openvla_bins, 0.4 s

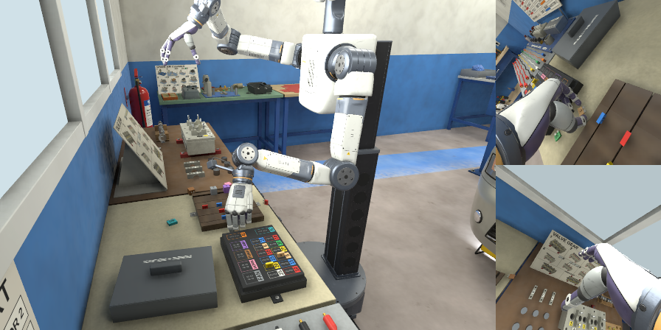R -240 -375 1113, 0 92 39, -98 8 -17, 96, tips 15 -12 123, 21 106 124, 4 106 125, -13 107 122, -28 104 102. L -40 192 921, 1 92 40, 17 -39 90, 12, tips 15 -28 124, 15 -66 125, 6 -43 74, -10 -40 66, -21 -39 59. Base. Camera 1352, 0 -92 -39

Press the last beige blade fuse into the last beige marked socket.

128 128 128 128 128 128 255 128 128 128 128 128 128 128 128 128 128 128 128 128 128 128 128 128 128 128 128 128 11 128 124 128 128 131 128 128 128 128 128 128 128 128 128 128 128 128 128
